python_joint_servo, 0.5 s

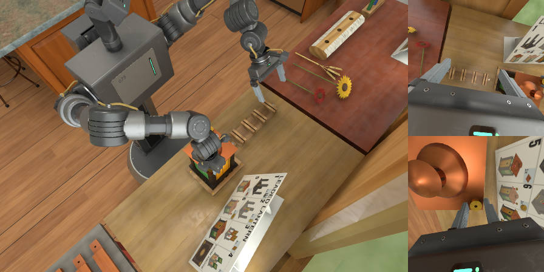R joints 124 1 -129 83 -55 38 -107, 574 -78 196, 0 0 -100, 99 15 0, 35. L joints 138 33 -116 104 -71 12 -25, 589 261 345, 47 0 -88, -6 -100 -3, 110. Torso joints 667. Base. Camera 854 -311 1142, -36 30 -88, 75 66 -8
right.servo_j([2.170, 0.025, -2.259, 1.456, -0.966, 0.666, -1.866])
right.gripper.move(0.035)
left.servo_j([2.407, 0.579, -2.032, 1.816, -1.242, 0.215, -0.436])
left.gripper.move(0.110)
torso.move(0.667)
base.move(0.000, 0.000, 0.000)

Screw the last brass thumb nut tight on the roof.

right.servo_j([2.173, 0.024, -2.255, 1.459, -0.968, 0.666, -1.856])
right.gripper.move(0.000)
left.servo_j([2.408, 0.580, -2.032, 1.817, -1.242, 0.214, -0.436])
